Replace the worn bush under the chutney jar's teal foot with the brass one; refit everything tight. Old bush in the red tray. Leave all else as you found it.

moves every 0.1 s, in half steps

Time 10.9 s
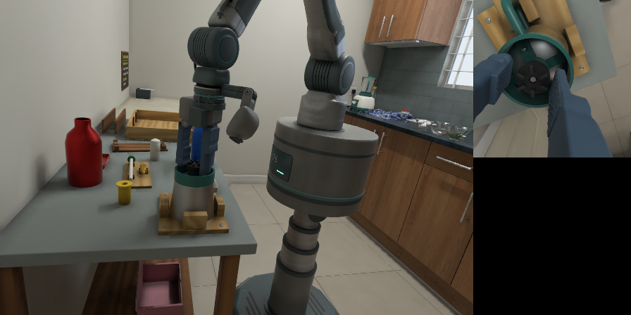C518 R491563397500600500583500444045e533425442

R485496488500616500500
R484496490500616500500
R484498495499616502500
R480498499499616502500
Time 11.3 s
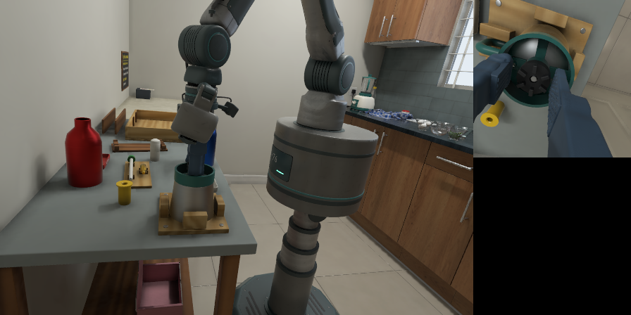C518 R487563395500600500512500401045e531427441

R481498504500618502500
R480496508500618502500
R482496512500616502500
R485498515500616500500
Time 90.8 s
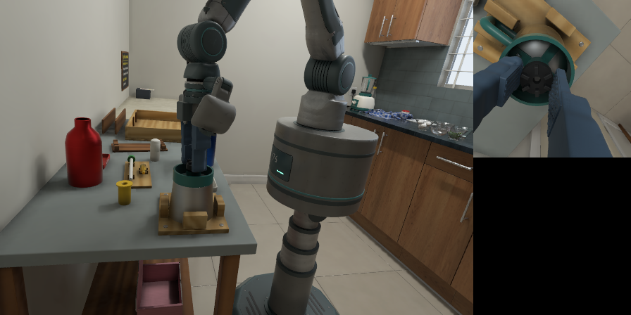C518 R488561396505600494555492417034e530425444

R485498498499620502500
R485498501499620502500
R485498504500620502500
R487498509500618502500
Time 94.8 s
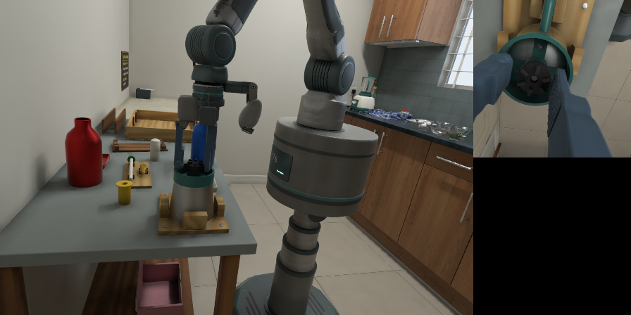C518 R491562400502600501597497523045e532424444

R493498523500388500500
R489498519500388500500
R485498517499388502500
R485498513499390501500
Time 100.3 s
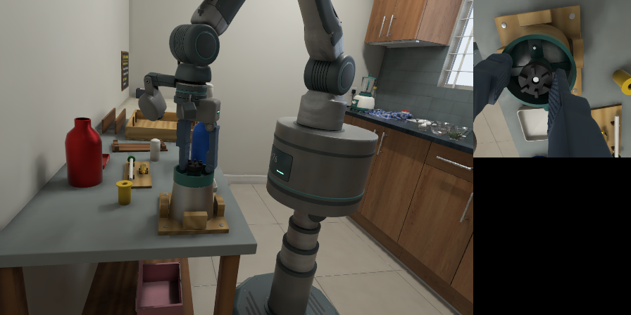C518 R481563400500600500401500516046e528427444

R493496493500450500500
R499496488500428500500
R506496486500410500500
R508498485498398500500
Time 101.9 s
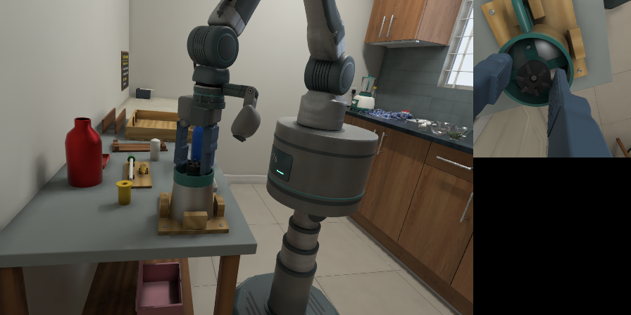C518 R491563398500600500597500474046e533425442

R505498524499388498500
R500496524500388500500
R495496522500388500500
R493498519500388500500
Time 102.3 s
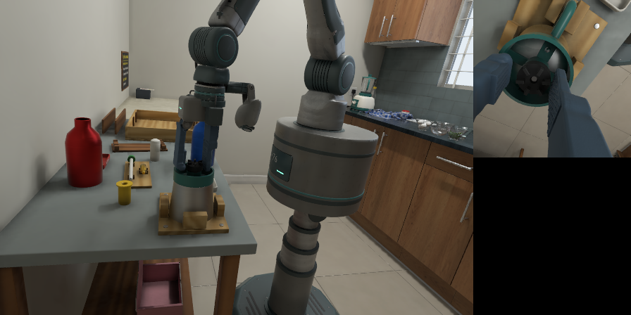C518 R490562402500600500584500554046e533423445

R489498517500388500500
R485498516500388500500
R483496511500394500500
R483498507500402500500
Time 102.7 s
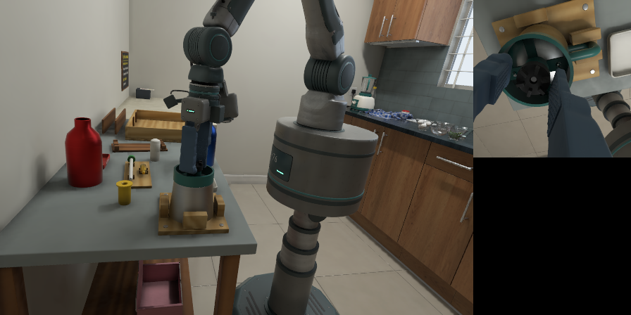C518 R487563404500600500529500596046e531423446

R487498504500418500500
R490498501500438500500
R496496498500460500500
hold
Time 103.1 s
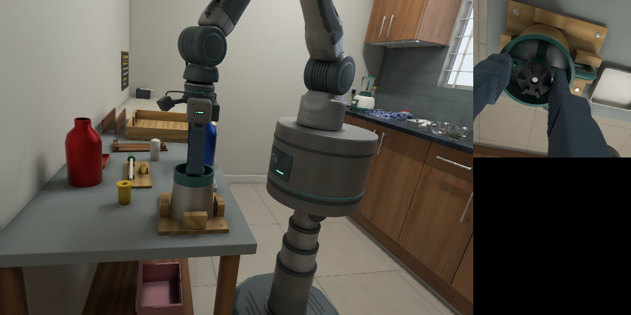C518 R485562404500600500480500598046e530424446

R502498498500496500484
hold
hold
hold
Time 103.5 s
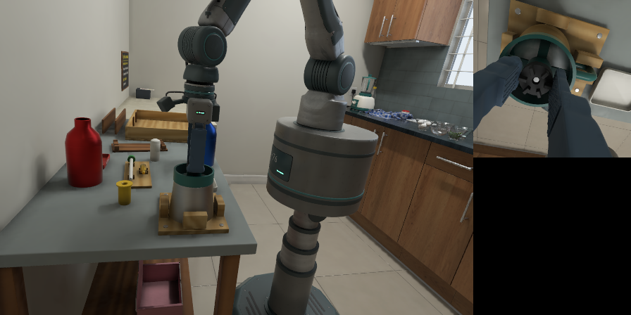C518 R485563404500600500480500598035e530424446

hold
hold
R500496502500500500493
R500496502500500500504
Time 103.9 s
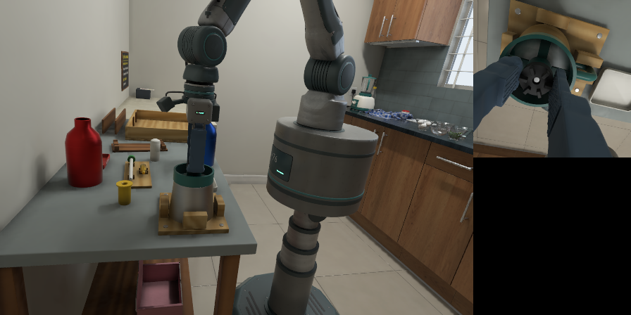C518 R485563404500600500480500598035e530424445

hold
hold
hold
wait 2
R504498503500520500500
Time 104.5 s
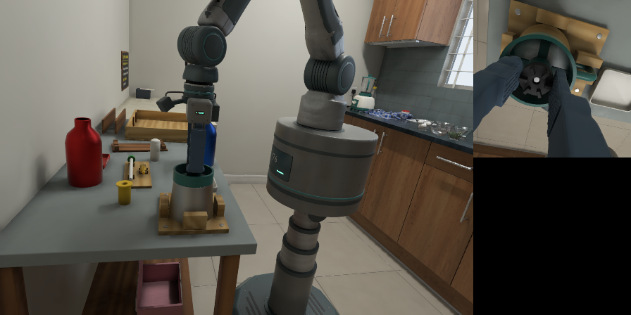C518 R485563404500600500480500598035e530425445

R508498502500540500500
R512498502500562502500
R514498501500580502500
R516498497500598500500
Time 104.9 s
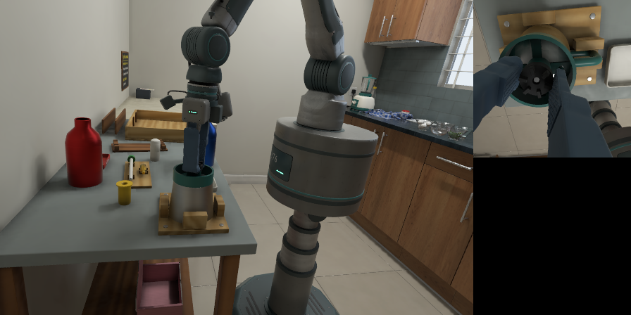C518 R487563404500600500523500597035e531424445

R515498494500608500500
R514498492500610500500
R512498489500610500500
R509498487499612501500
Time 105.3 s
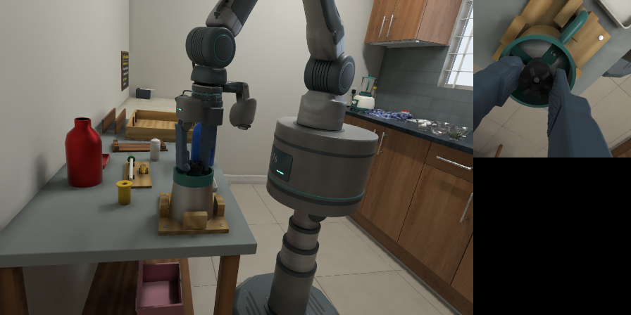C518 R489563402500600501586500551035e532424444

R507498485499612502500
R501498485500612500500
R498498486498612502500
R495498486498612502500
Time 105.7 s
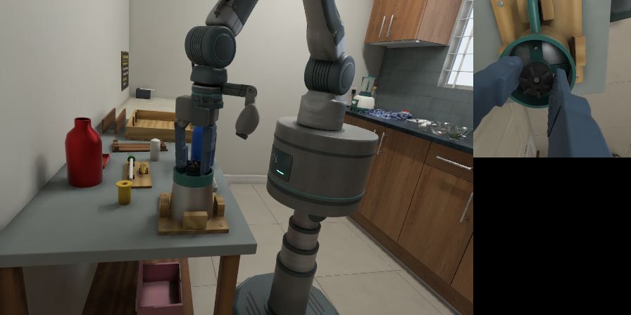C518 R490563398501600500596499472035e532425443

R492498488499612502500
R490496490501612502500
R486496493501612502500
R485498496500612503500
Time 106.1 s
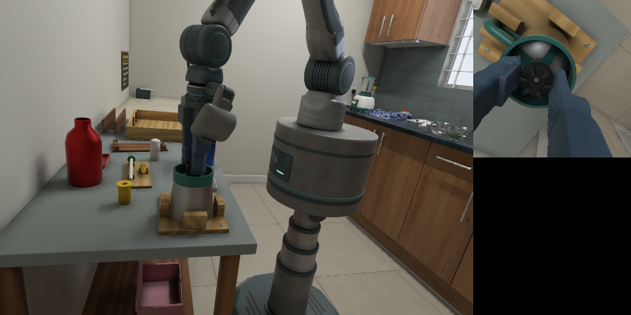C518 R488563395501600500544500410035e531426441

R485498499501612503500
R484498504501612502500
R486498507502612502500
R487498510502612502500
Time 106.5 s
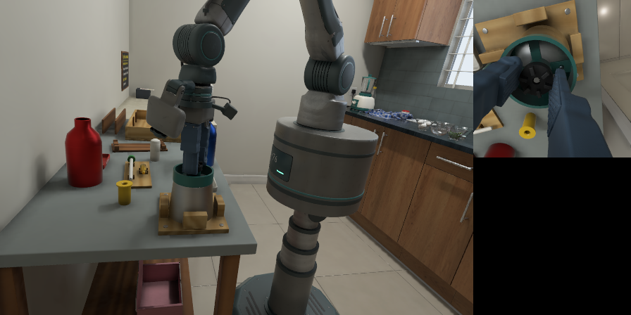C518 R484563395500600499464499407035e529427442

R488498513503612501500
R491498515503612501500
R494498517503610500500
R496498517503602499500
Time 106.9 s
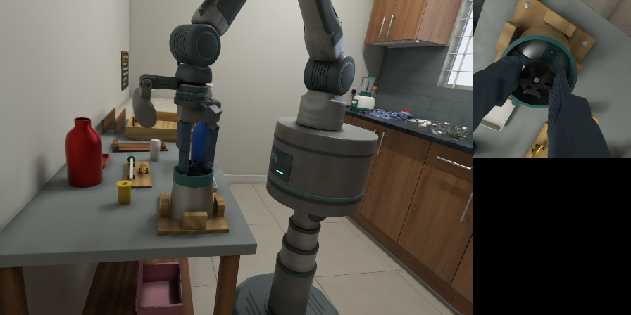C518 R482563398500600499407499463035e528427443

R500498515501592498500
R502496513500572498500
R502496510500552500500
R502496506500528500500
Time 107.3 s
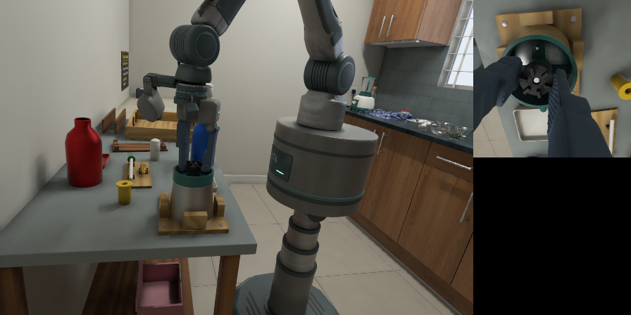C518 R481563400500600500401500517035e528427444

hold
hold
R501496504500500500510
hold
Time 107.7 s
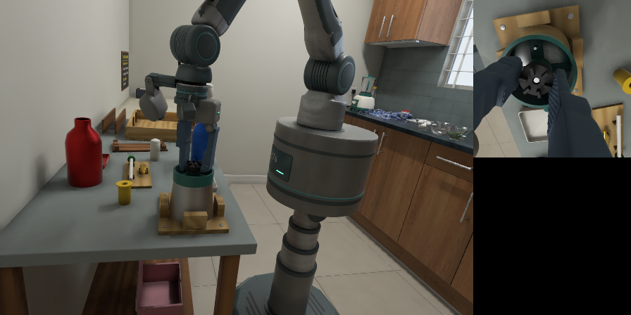C518 R481563400500600500402500521037e528426444

hold
R502498502
R502498502500498498500
R498498500500482498500
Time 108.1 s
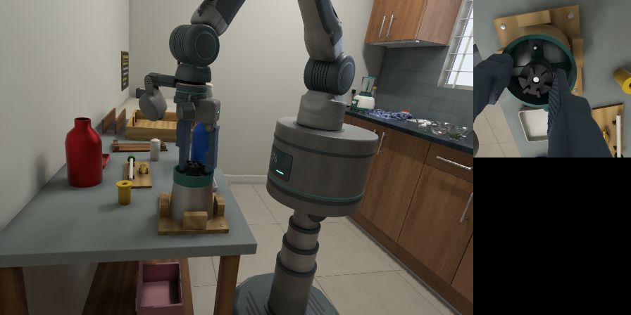C518 R481563400500600500402500519045e528427444

R493498497500462500500
R495498491500438500500
R501496486500418500500
R507496484500404500500
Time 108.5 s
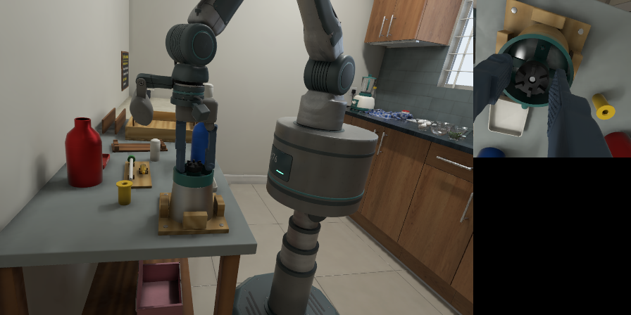C518 R481563398500600500405500469045e528428443

R511496486498394500500
R515498487498388499500
R515498489498388499500
R519498494499388499500
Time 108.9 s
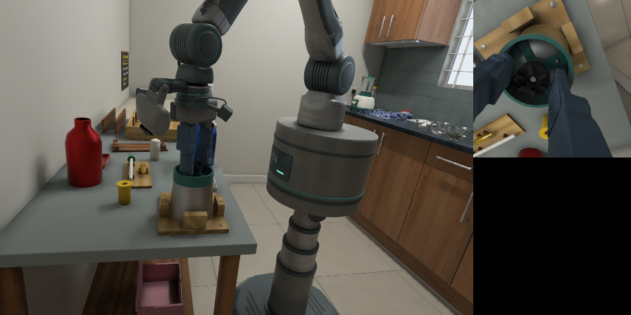C518 R483563394500600500457500410045e529428441

R521498497499388498500
R522496501498388501500
R523496503498388500500
R521496510500388500500
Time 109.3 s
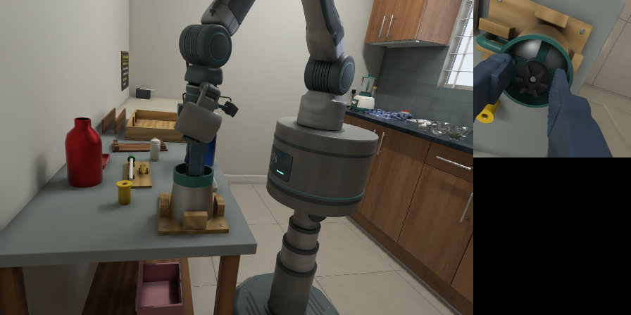C518 R488563394500600500538500407045e531427441

R519498512501388498500
R517498516499390497500
R513498519498390499500
R507498522500388500500
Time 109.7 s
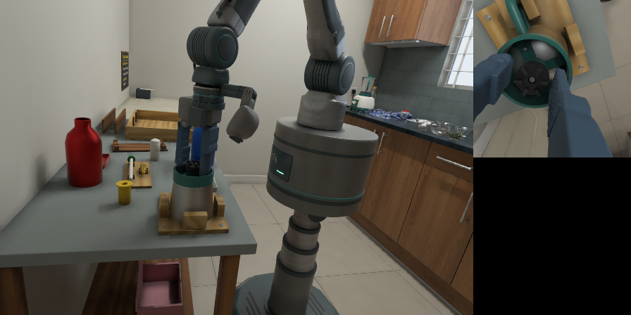C518 R491563397500600500593500464045e533425442

R505496522500388500500
R502498522499388498500
R497498522500388498500
R493498521500388500500
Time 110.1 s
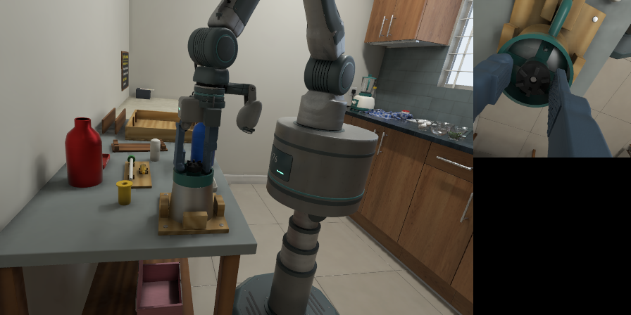C518 R490563402500600500590500545045e533424444

R490496520500388500500
R487496518500388500500
R485498513500390500500
R484498508500398500500
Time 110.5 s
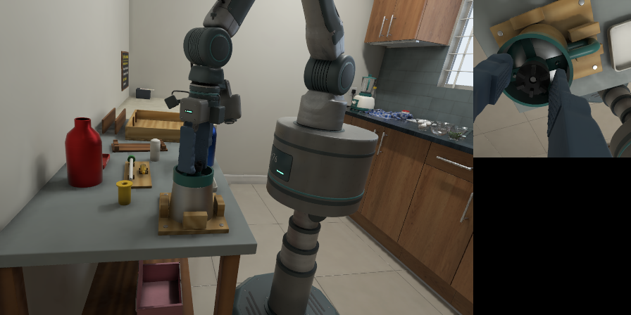C518 R487563404500600500529500596045e531424446

R485498506500408500500
R488498502500428500500
R492498500500448500500
R496496498500472500500
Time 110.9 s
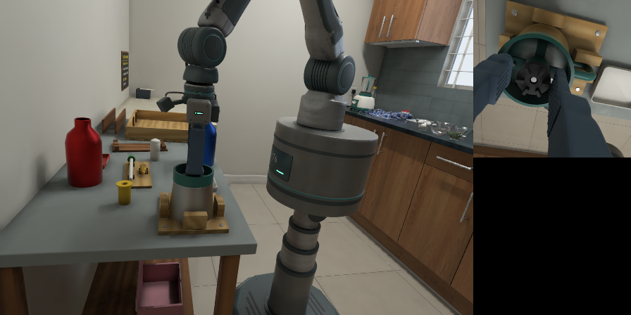C518 R485563404500600500484500599045e530424446

R500496498500492500484
hold
R502498500
hold
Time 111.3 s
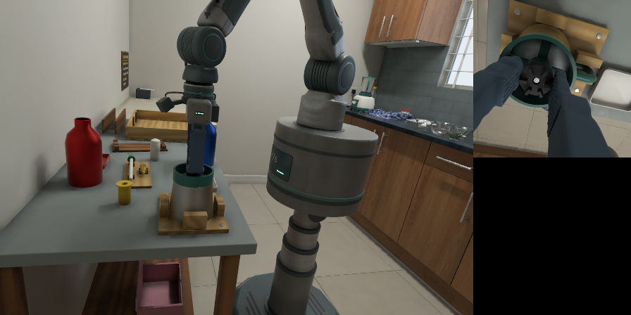C518 R485563404501600501480500598035e530425445

hold
R502498502498500502494
hold
hold
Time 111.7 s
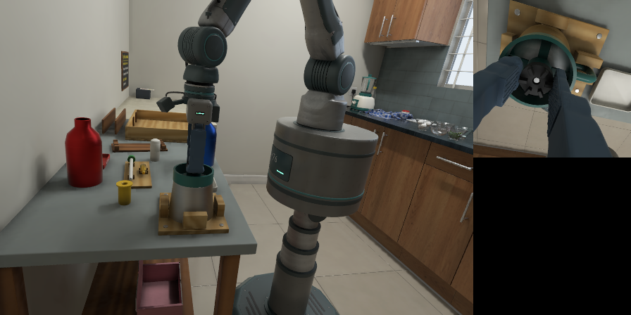C518 R485563404500600500480500598035e530425445

R504498501500518500500
R508498502500540500500
R512498502498562500500
R514498501500580500500
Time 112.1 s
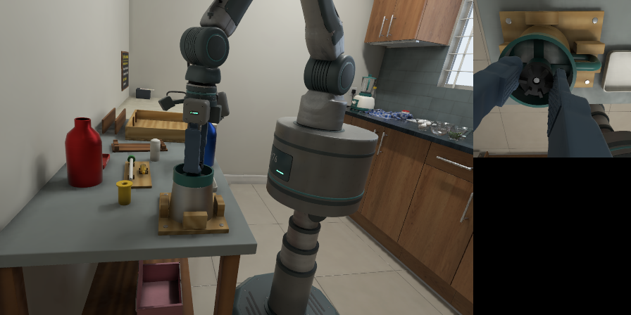C518 R486563404500600500515500599035e530424445

R516498497500598500500
R515498494500608500500
R514498492500610500500
R512498489500610500500
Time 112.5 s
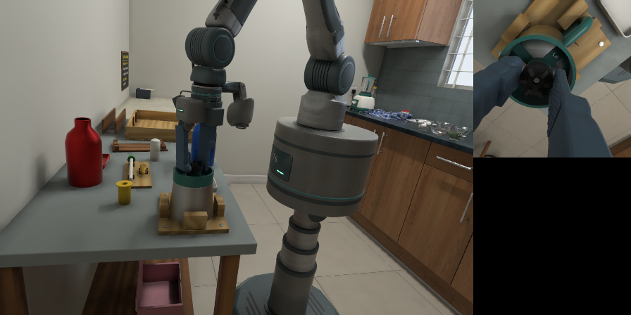C518 R489563402500600501580500560035e532424444

R509498487499612501500
R506498485499612502500
R503498486497612501500
R500498486498612502500
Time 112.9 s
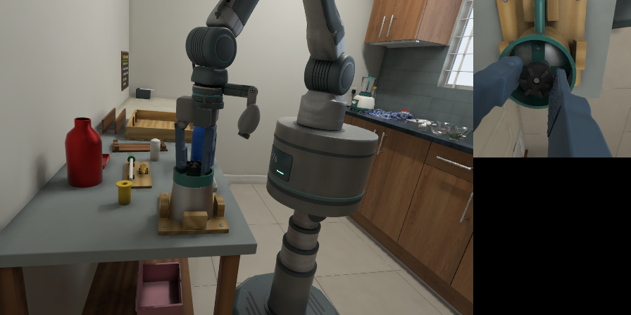C518 R490563399501600500598499482035e532425443

R495498486498612502500
R492498488501612502500
R488498491501612502500
R486498493500612503500
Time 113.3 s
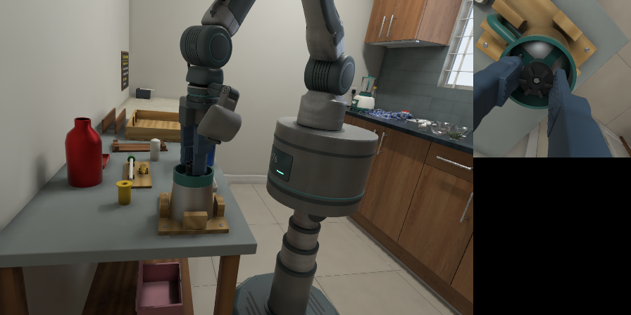C518 R488563396501600500553499415035e531426441

R485498496500612503500
R485498499501612503500
R485498502501612502500
R486498507502612502500
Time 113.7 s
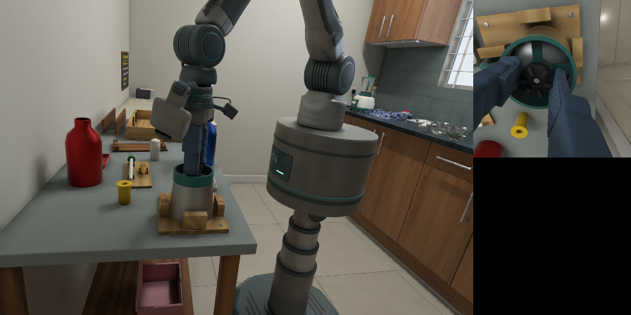C518 R485563395501600499473499404035e530427441

R486498511502612502500
R488498513503612501500
R491498515503612501500
R494498517503610500500
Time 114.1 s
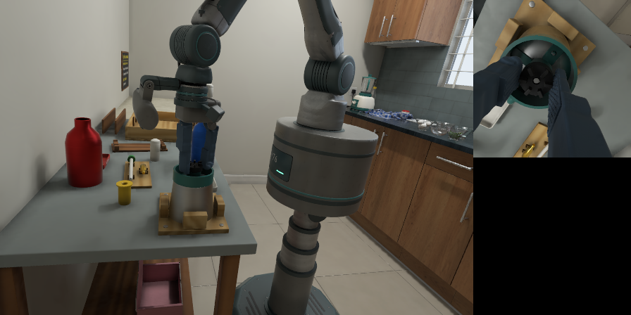C518 R482563397500600499411499454035e528427442

R496498517503602499500
R500498517503590499500
R501498515502572498500
R502498510502552498500
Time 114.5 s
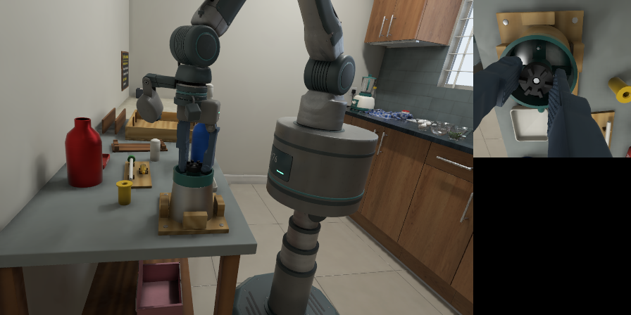C518 R481563400500600500401500513035e528427444

R503498508502528498500
hold
hold
R502498502500500500500
hold
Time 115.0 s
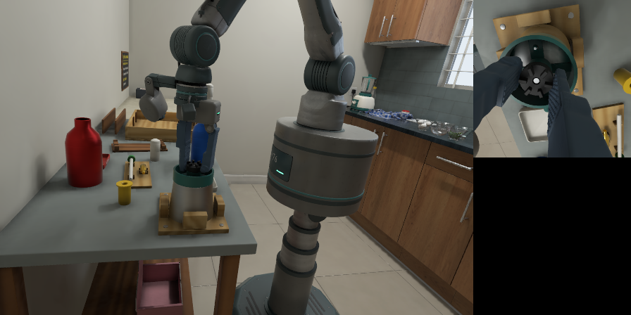C518 R482563400500600500402500521035e528427444

R500498502500500498510
hold
hold
hold
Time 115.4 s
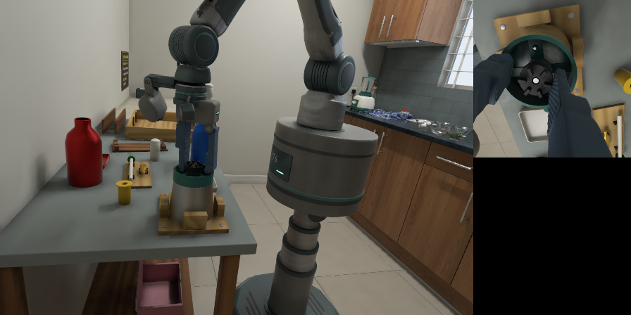C518 R481563400501600500402500521045e528427444

hold
hold
R500496502500490500500
R496496499500472500500
R495496493498450500500
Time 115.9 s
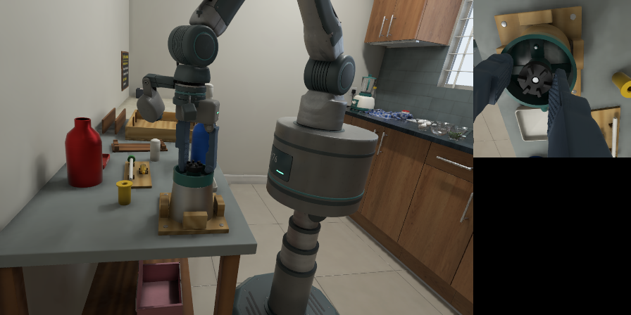C518 R481563400501600500401501512045e528427443

R497498490498428500500
R504498488500410500500
R508498485500398500500
R513496485498392499500
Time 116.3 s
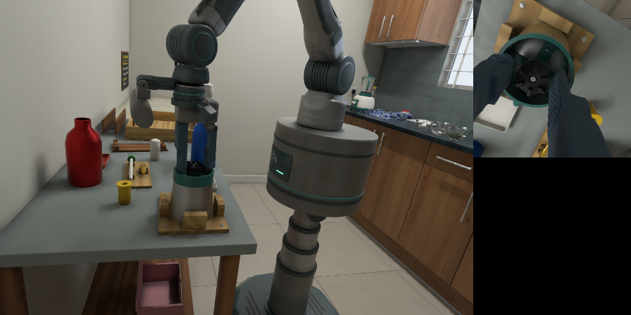C518 R481563397500600500413501451045e528428442

R517496487498388499500
R519496490498388499500
R518498494500388500500
R520498500498388501500
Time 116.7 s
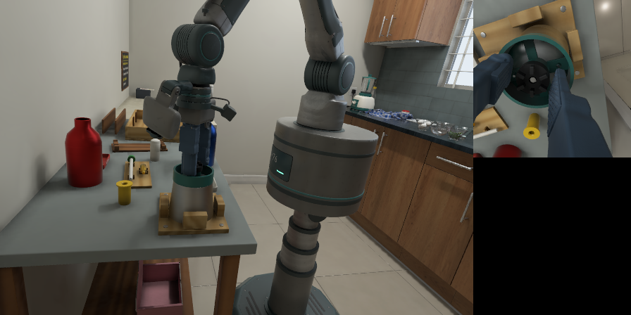C518 R484563394500600500476500403045e530428440

R523498503498388499500
R522496507500388498500
R519496510500388500500
R518498514498390499500
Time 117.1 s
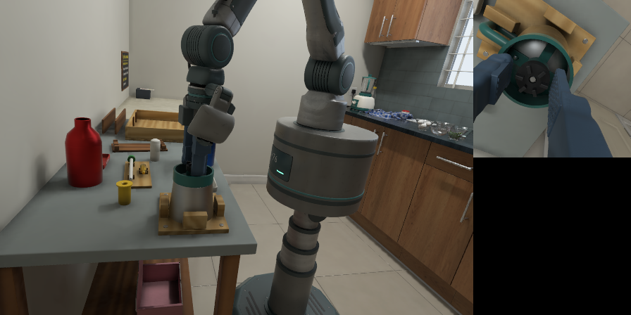C518 R489563395500600500556500417045e532426441

R515498517499390497500
R510498521501388499500
R507496522500388500500
R504496522499388498500
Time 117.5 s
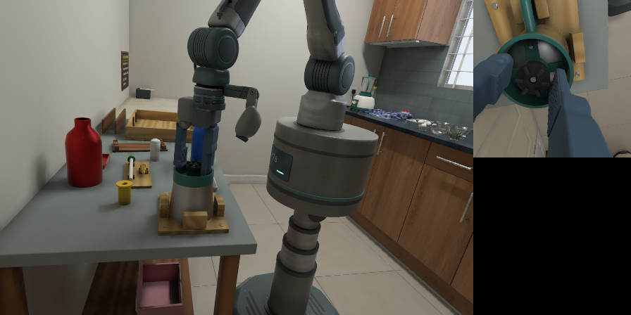C518 R491563398500600500599500484045e533424443

R500498524500388498500
R495498522500388500500
R493498521500388500500
R489498517500388500500
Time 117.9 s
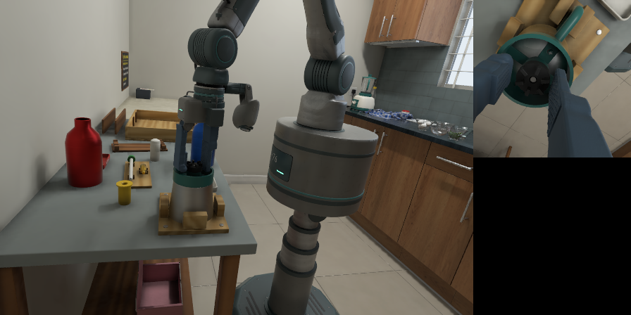C518 R490563402500600500584500554045e532423445

R485498516498388499500
R483496511499394498500
R483496507500402500500
R487498504501418502500
